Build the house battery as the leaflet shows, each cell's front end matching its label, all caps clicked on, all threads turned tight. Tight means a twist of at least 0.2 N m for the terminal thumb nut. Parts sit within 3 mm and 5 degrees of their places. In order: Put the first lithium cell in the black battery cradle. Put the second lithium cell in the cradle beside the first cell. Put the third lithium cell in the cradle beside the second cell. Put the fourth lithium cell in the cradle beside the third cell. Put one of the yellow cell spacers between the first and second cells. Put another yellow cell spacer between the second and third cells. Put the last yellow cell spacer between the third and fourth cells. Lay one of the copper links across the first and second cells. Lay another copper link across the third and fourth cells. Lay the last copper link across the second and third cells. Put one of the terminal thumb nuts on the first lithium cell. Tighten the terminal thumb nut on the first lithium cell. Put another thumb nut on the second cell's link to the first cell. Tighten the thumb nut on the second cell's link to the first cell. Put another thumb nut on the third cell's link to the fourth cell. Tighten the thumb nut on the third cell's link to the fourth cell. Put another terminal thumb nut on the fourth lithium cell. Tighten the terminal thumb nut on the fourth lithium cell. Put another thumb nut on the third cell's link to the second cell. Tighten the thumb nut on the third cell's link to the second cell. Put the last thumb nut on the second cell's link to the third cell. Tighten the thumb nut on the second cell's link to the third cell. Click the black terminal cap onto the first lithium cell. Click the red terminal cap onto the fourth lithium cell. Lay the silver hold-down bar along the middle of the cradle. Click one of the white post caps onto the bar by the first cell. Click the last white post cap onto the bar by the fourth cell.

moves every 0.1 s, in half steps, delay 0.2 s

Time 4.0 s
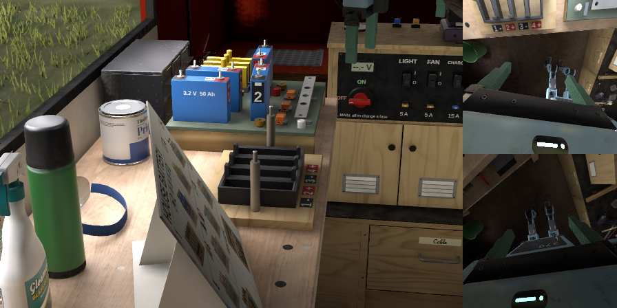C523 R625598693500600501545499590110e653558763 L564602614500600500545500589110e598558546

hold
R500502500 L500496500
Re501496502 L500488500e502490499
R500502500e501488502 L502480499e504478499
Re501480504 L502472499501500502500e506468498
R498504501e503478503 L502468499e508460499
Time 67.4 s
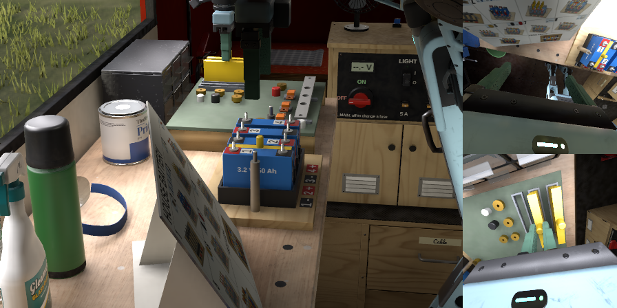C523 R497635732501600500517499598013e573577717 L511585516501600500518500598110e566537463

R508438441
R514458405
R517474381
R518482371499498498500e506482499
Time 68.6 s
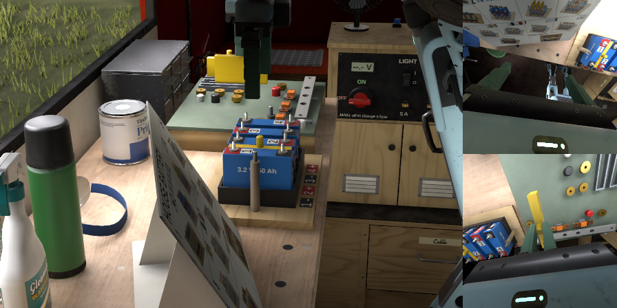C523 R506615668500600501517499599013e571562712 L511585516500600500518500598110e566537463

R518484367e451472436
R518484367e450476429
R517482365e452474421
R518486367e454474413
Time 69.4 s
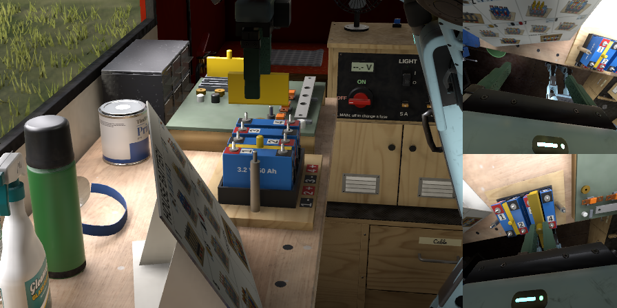C523 R514609611500600501515499599013e551550681 L511585515500600500518500598110e566536463

R501534477
R501534493
R500524500
R501516502
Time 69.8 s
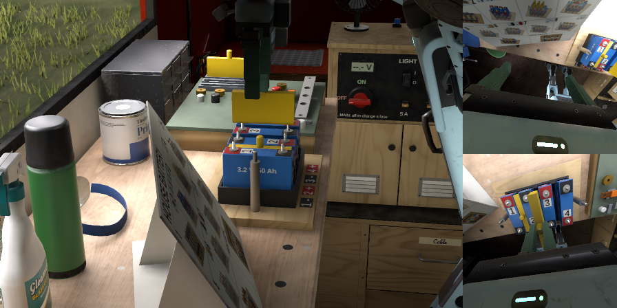C523 R515615601500600501515499599013e546552671 L511585515500600500518500598110e566537463

hold
hold
hold
hold
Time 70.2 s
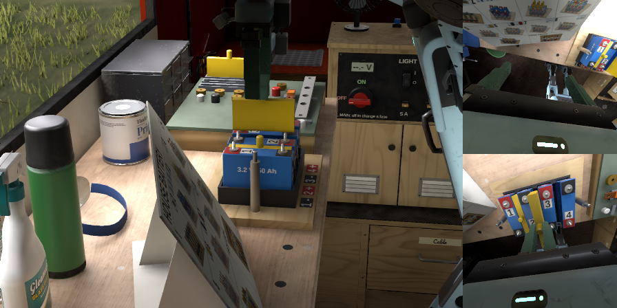C523 R515618601500600501515500599013e545553671 L511585515501600500518500598110e566537463

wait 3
R499508498502502499500
R501516497
R501520497
R500520500
R500528500
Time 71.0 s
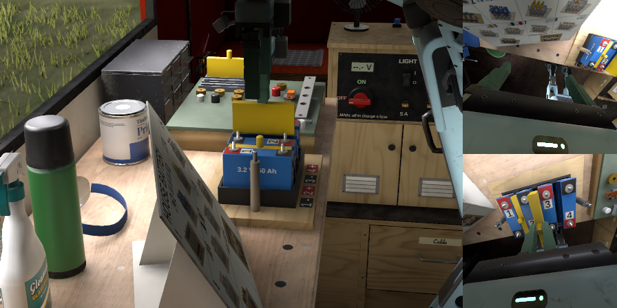C523 R515620601500600501516499599013e545554671 L511585515501600500518500598110e566537463

R500534500
R500538500e494514497
R500540500e496512500
R500540500e495514498
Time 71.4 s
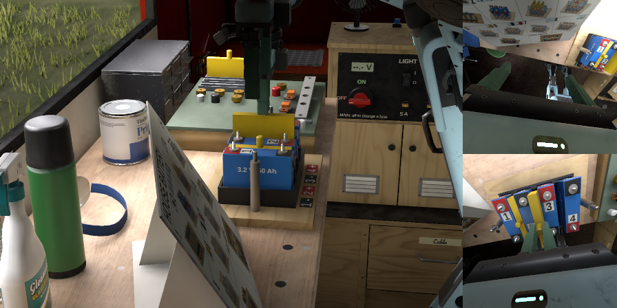C523 R515627601500600501516499599013e543557671 L511585516501600500518500598110e566537463

R501540502
R500532500
R501526502
R500514500
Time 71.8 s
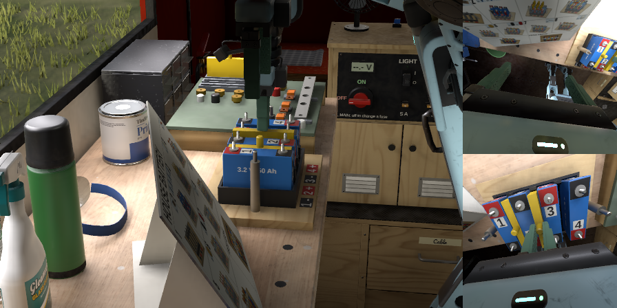C523 R515635601500600501516499599013e542560670 L511585516500600500518500598110e566537463

hold
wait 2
R500502500499500498513
hold
hold
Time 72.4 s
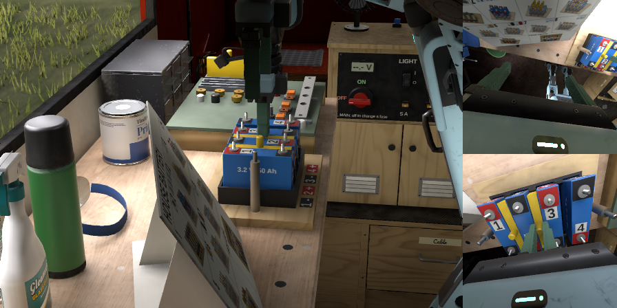C523 R515638601500600501516499599013e541562670 L511585515501600500518500598110e566537463

hold
R500492500
R500482500
R499462503
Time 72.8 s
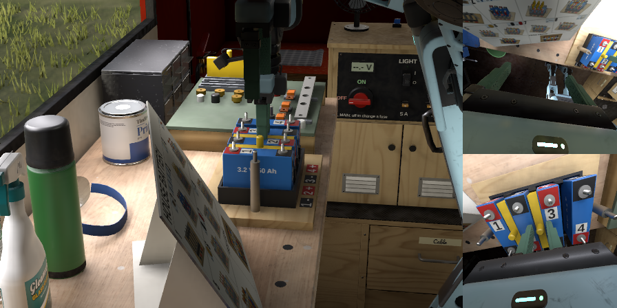C523 R515638601501600501516499599026e541562670 L511585515501600500518500598110e566537463

R499438510
R496436534e522466527
R493456566
R488480598
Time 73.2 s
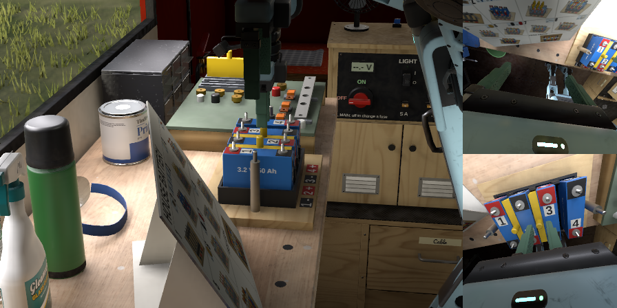C523 R515630602501600501516499599026e543559672 L511585515501600500518500598110e566537463

R484494621
R484500632e553512596
R486502633501500502500e557510587
R486502631e561512581
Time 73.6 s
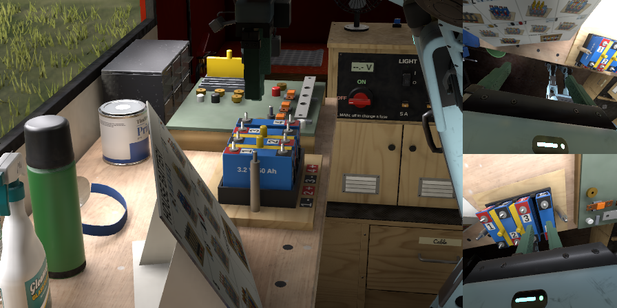C523 R513624621501600501516499599026e550558687 L511585515501600500518500598110e566537463

R485504634e557520571
R482500633500502500500e557518562
R484502632e551520552
R484502632502500499504e547522545
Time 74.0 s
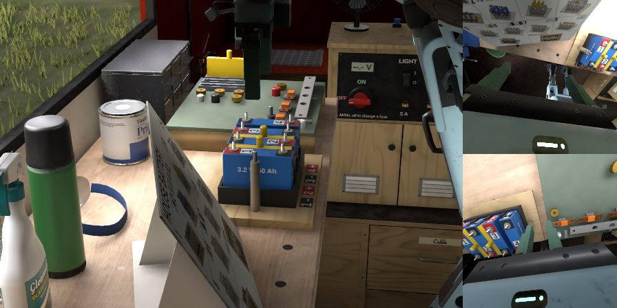C523 R510624649500600500516500599026e563561705 L511585515500600500518500598110e566537463

R484500632e546518538
R486502631501502502500e540516531
R485502634e535518526
R484502632e523512517
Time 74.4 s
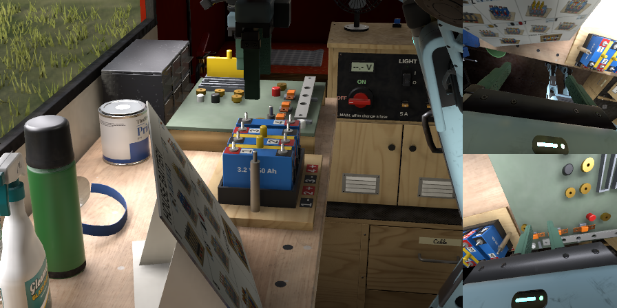C523 R506625678501600500516500599030e574565715 L511585516500600500518500598110e566537463

R484506632
R483498630
R484500632
R485502627
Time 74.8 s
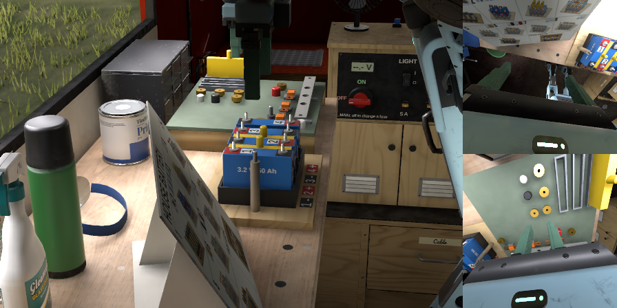C523 R503625706501600500517500599030e579568719 L511585516501600500518500598110e566537463

R486504611e473508485
R486504587e469504481
R489506559
R493514533
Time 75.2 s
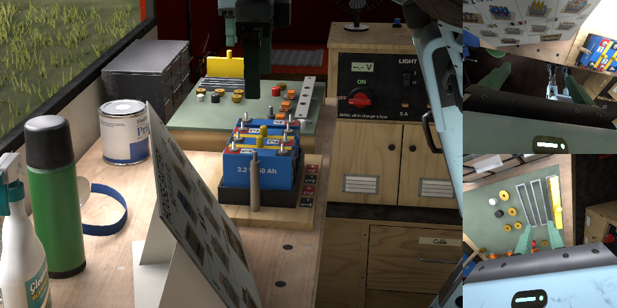C523 R501626733501600500517500599030e576572718 L511585516500600500518500598110e566537463

R494516515
R497512504
hold
hold
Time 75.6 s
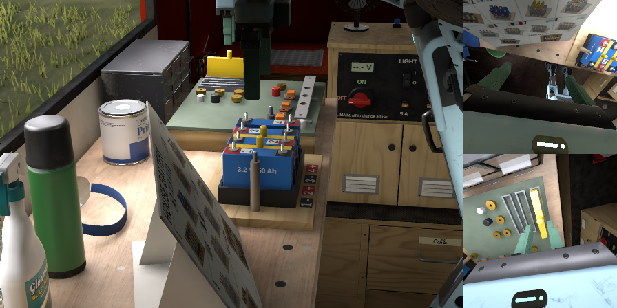C523 R499628742501600500517500599030e571573715 L511585516501600500518500598110e566537463

hold
hold
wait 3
R498508501
R498518501
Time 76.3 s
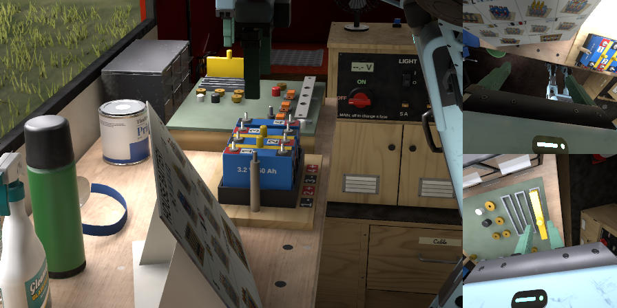C523 R499629742501600501517499599030e572574715 L511585515501600500518500598110e566537463

R498530501
R500536500
R500530500
R500518500
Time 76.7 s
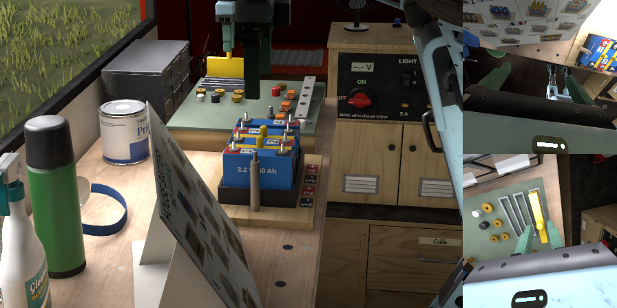C523 R499633742501600501517499599030e571575715 L511585515501600500518500598110e566537463

R500508500
R500504500500500500470
hold
hold
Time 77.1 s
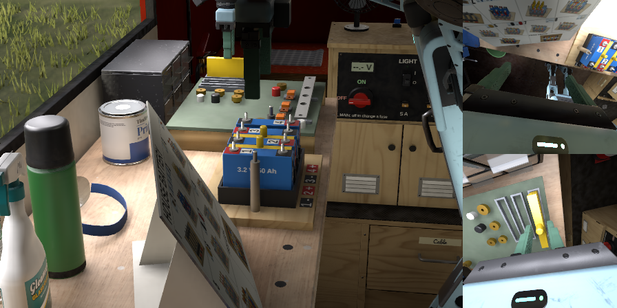C523 R499637742501600501517499599030e571577716 L511585515501600500518500598110e566537463

hold
R500498500
R500486500
R501472497
R501448490
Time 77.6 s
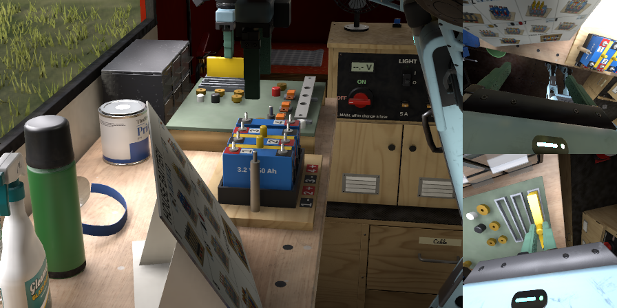C523 R499637742501600500517499599013e571577716 L511585516501600500518500598110e566537463

R504434477e512462500
R508440443
R513458408
R517472386
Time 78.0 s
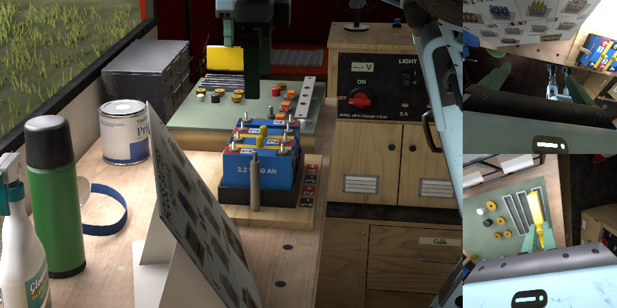C523 R499627740501600501517499599013e573573716 L511585516501600500518500598110e566537463

R519480373
R521484368e515480503
R520484366
R520482366
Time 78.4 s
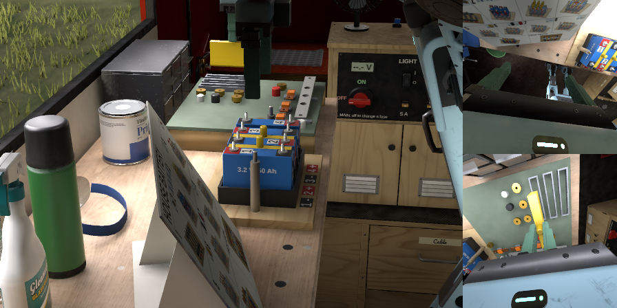C523 R503620718500600501517499599013e580568719 L511585516501600500518500598110e566537463

R520486366
R520484366499498498500e471474477
R518484367e466470466
R517482365e458470461
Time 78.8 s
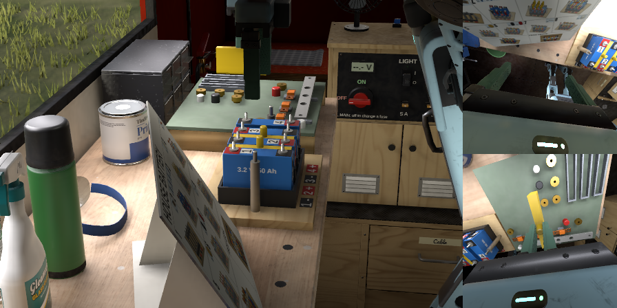C523 R507617689500600501517499599013e578564717 L511585516501600500518500598110e566537463

R518484367e454472454
R519484369e453468448
R521486368e449472441
R518480367e450470434
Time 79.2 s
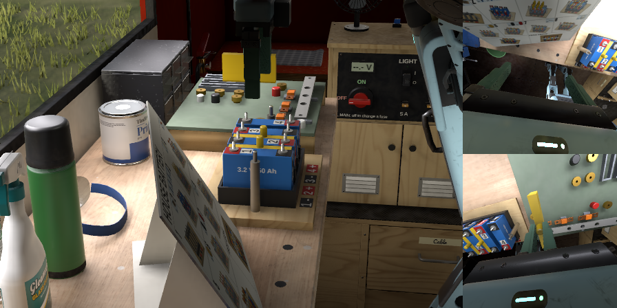C523 R510613661500600502516498599013e570557709 L511585515500600500518500598110e566537463

R519488369499498498500e447474424
R518488378e456472424
R517494390
R512516418
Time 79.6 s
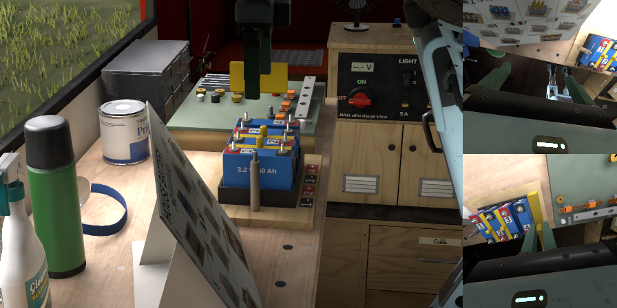C523 R515610633501600502516498599013e559551695 L511585516501600500518500598110e566537463

R507534450
R503540480
R500532496
R500522500
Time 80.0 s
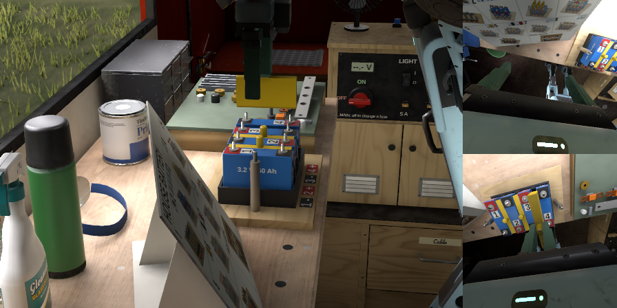C523 R517613615501600502516498599013e552550683 L511585515501600500518500598110e566537463

R500514500
hold
hold
hold
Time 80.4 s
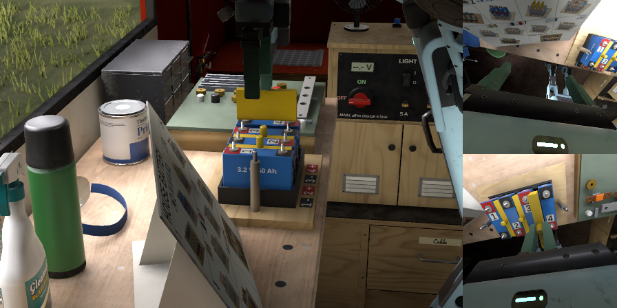C523 R517618614501600501516499599013e550552682 L511585516501600500518500598110e566537463

R500500500
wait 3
R501508502
R501516502
R500520500
R500522500
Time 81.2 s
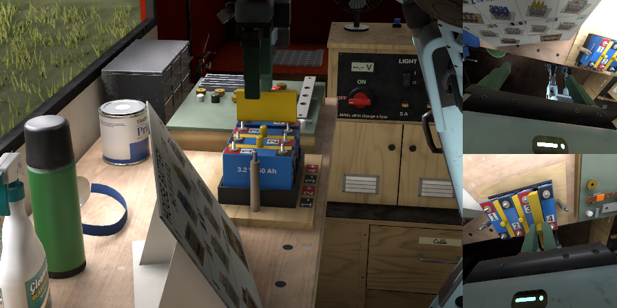C523 R517619614501600501516499599013e550552682 L511585515501600500518500598110e566537463

R500528500e495506496
R500534500
R500538500
R501542502
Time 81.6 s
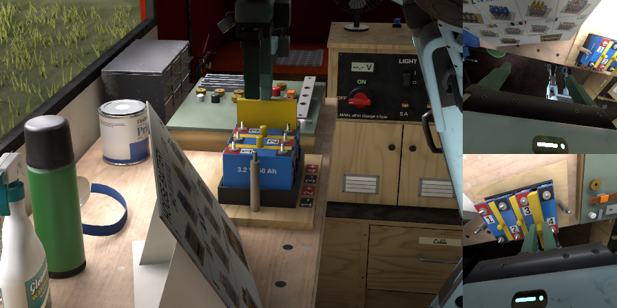C523 R517624614501600501516499599013e549554682 L511585515501600500518500598110e566537463

R500540500
R500538500
R500534500
R500524500
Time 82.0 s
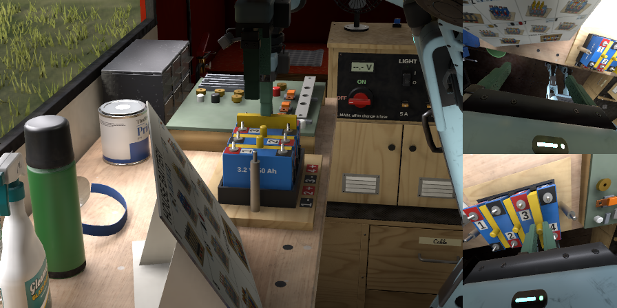C523 R518632614501600501516499599013e548558682 L511585516501600500518500598110e566537463

R500512500
hold
hold
hold
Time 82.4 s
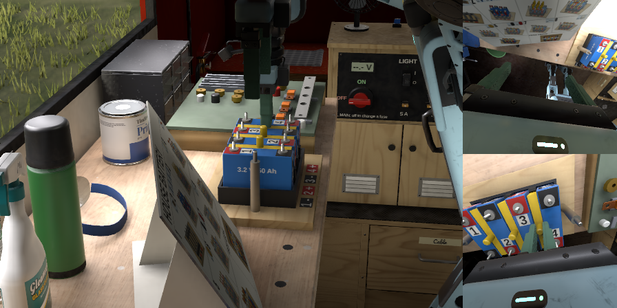C523 R518638614500600501515499599013e546561682 L511585516501600500518500598110e566537463

R501502502500500500513
hold
hold
hold
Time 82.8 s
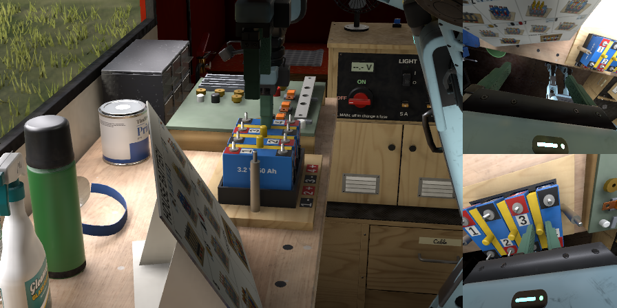C523 R518638615500600501515499599026e546561682 L511585515501600500518500598110e566537463

R499492498
R499480498e504482495
R501462502
R503442505
R504442511500496500500
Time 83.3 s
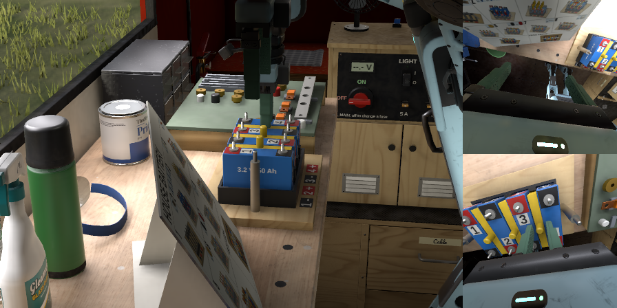C523 R518636614500600501515499599026e547560682 L511585516501600500518500598110e566537463

R504462520500488500500
R508486535500472500500
R512500551500452500500
R516514566500432500500e531522561
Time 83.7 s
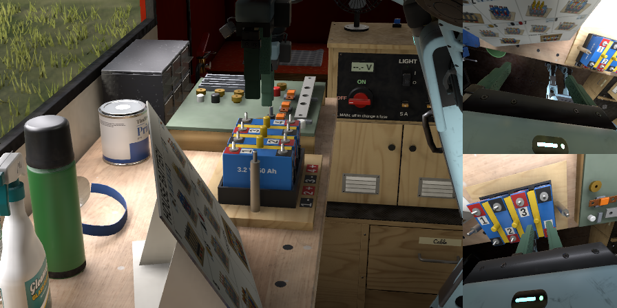C523 R518626617500600501512499599026e550555685 L511585515500600500518500598110e566537463

R520522582500414500500e541528571
R523526592500402500508e551534577
R522526590500398500500e551566579
R521524589500400500500e555576575
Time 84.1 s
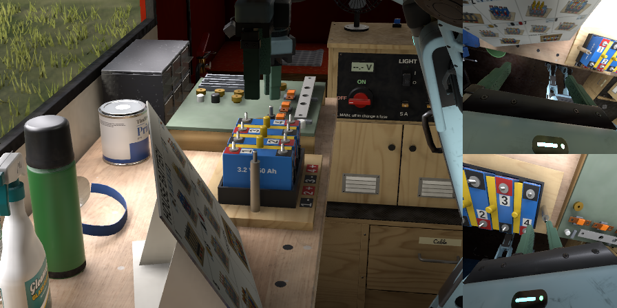C523 R522628630500600501464499593026e557559698 L511585515501600500518500598110e566537463

R523530588502408499500e558564564
R516522575501422502500
R515528556502442499500
R510528538502462499500
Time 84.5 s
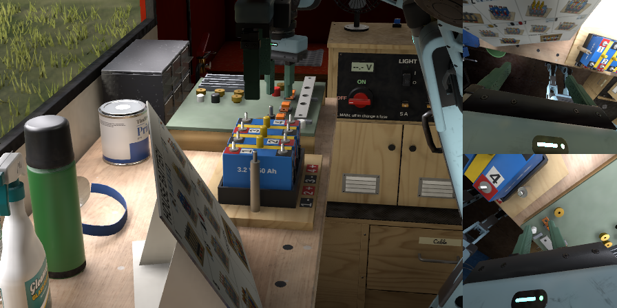C523 R526633650500600500411500546034e569573714 L511585516500600500518500598110e566537463

R506534524500482500500
R503534514
R501526506501500502500
R501516502
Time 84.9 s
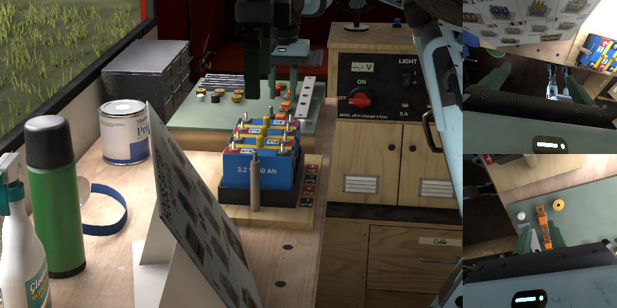C523 R529640659501600500402501517034e577578719 L511585515501600500518500598110e566537463

hold
hold
hold
hold
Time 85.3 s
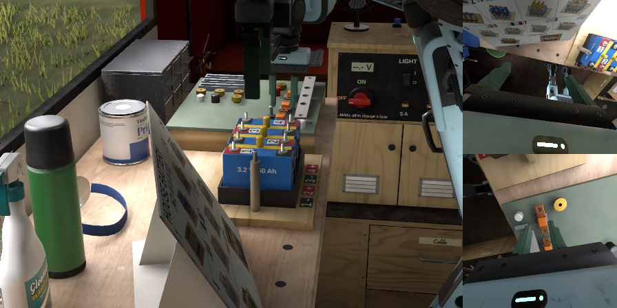C523 R529643660500600501401500517034e577580720 L511585515501600500518500598110e566537463

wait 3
R496508502500500500504
R493518504500500500497
R492528502
R494532501
R496528502
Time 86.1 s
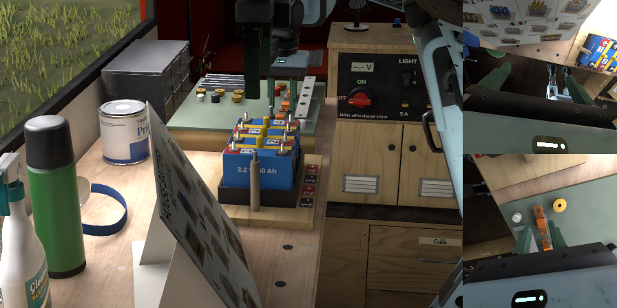C523 R528646660500600500402500517031e577580720 L511585515501600500518500598110e566537463

R498520501
R500510500
R500504500500500500469
hold
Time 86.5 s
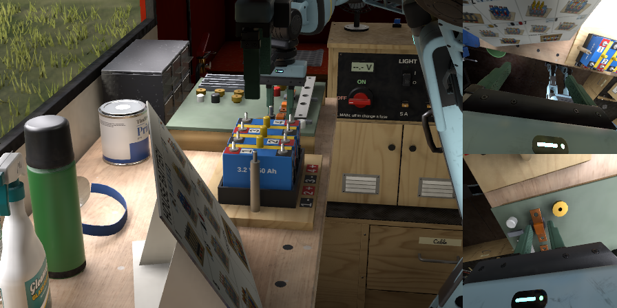C523 R528651660500600500401500517031e576583719 L511585516501600500518500598110e566537463

hold
hold
R502498499
R502486499e500486500
R500468500
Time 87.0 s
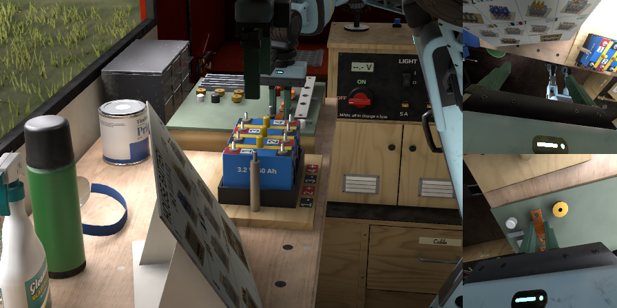C523 R528651660500600500402500517018e576583719 L511585515501600500518500598110e566537463

R500440500
R496418493
R489420467
R478434435499498498500e448460460
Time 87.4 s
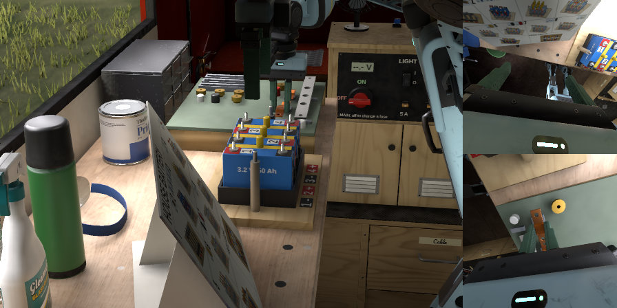C523 R528644660500600500402500517018e576580719 L511585515501600500518500598110e566537463

R464454401e418466433
R455472381e403474412
R454482370e404482400
R453476369500498500500e415478391
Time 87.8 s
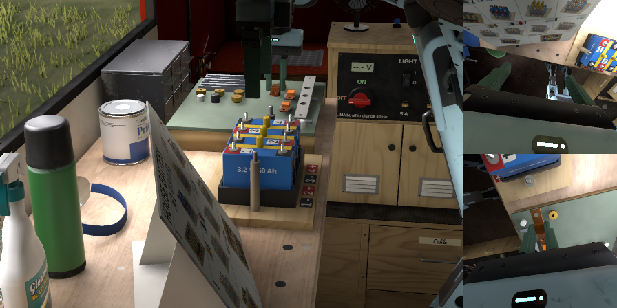C523 R523630648500600500401500517018e566572711 L511585516500600500518500598110e566537463

R456480371e426482386
R454480370e437486382
R453482373e447492379
R455482381e460494383
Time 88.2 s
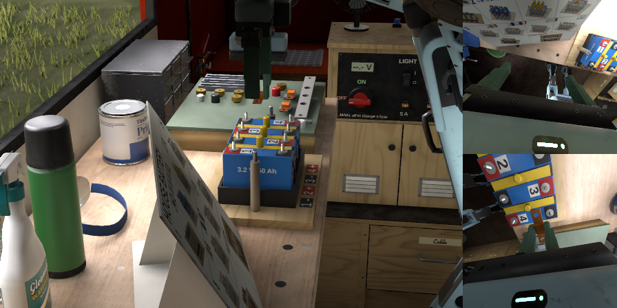C523 R513625620501600501401501516018e548567688 L511585516500600500518500598110e566537463

R466500405e472504404
R475516429e481514428
R483530461e488518458
R491528484
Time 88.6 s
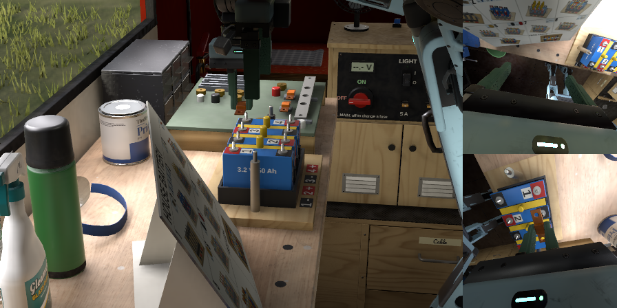C523 R504623595501600501401501516018e539566663 L511585515500600500518500598110e566537463

R496524497
R500518500
hold
R500502500
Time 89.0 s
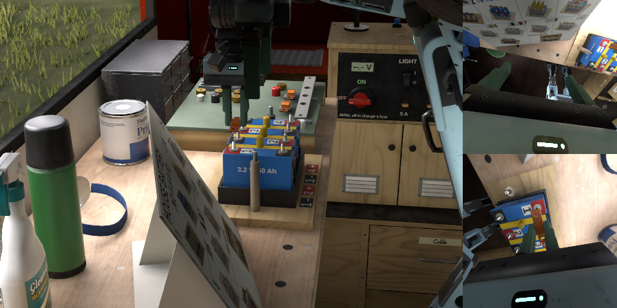C523 R502629589500600501401500516018e537570658 L511585516501600500518500598110e566537463

hold
hold
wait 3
R498510501502498499500
R498520501
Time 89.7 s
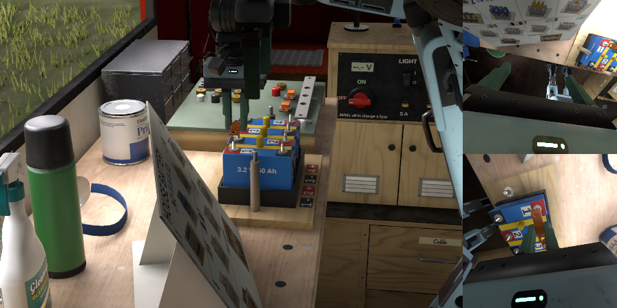C523 R502630589500600501401500516018e537570658 L511585515501600500518500598110e566537463

R498524501
R500524500
R501524502
R501522502
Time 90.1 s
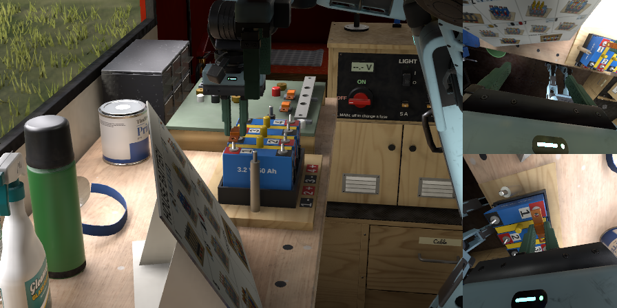C523 R502634590501600502401501515018e536572657 L511585515501600500518500598110e566537463

R498512501
hold
hold
R501500502
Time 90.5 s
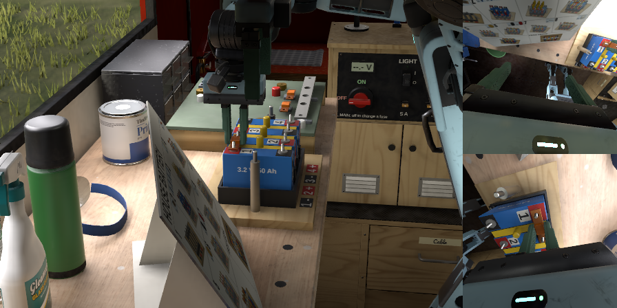C523 R502637589501600501401501515018e536575658 L511585515501600500518500598110e566537463

R501500502500500500511
hold
hold
hold
hold
